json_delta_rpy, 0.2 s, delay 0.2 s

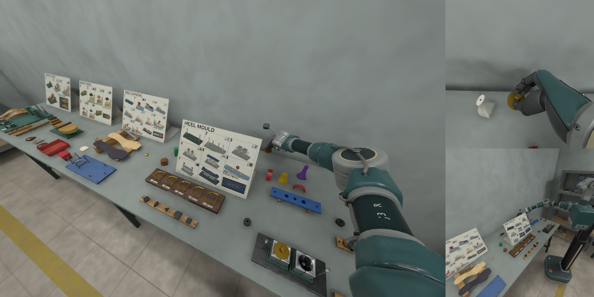R 782 -327 88, 34 28 -90, 65 -76 1, 9, tips 15 34 124, 24 57 126, 6 58 125, -10 41 57, -21 40 52. Base. Camera 140 -10 665, 75 -5 -66, -7 -100 0

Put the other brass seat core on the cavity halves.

{"arm": {"position": {"x": -33.6, "y": 5.4, "z": 21.3}, "rotation": {"roll": 0.2, "pitch": 0.1, "yaw": -0.5}, "grip": 0.00, "ring": {"ring_x": -0.4, "ring_y": 1.4, "ring_z": -0.7}, "little": {"little_x": -0.4, "little_y": 1.0, "little_z": -1.0}}}
